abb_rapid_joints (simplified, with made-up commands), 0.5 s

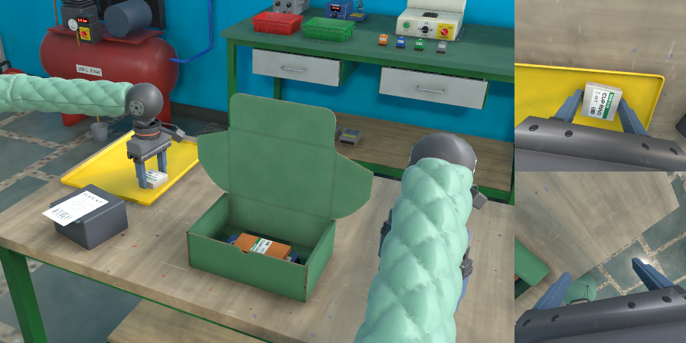R joints 126 62 -113 92 106 -99 27, 769 -512 156, 0 0 -100, 0 -100 0, 110. L joints 102 51 -93 108 98 -93 -16, 744 244 19, 1 0 -100, -95 -30 -1, 63. Torso joints 459. Base. Camera 173 -826 707, 57 66 -49, 76 -65 1
T_ROB_R: MoveAbsJ [126.1,62.4,-112.9,91.9,106.2,-98.7,27.4], v10, fine, tool0;
T_ROB_R: g_MoveTo 110.0;
T_ROB_L: MoveAbsJ [101.6,51.4,-93.4,108.2,97.9,-92.6,-16.0], v10, fine, tool0;
T_ROB_L: g_MoveTo 63.3;
Set_torso [459.5];
Set_base [0.0,0.0,0.0];

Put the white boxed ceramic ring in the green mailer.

T_ROB_L: MoveAbsJ [101.4,51.4,-93.5,108.2,97.8,-92.6,-15.9], v10, fine, tool0;
T_ROB_L: g_MoveTo 52.6;
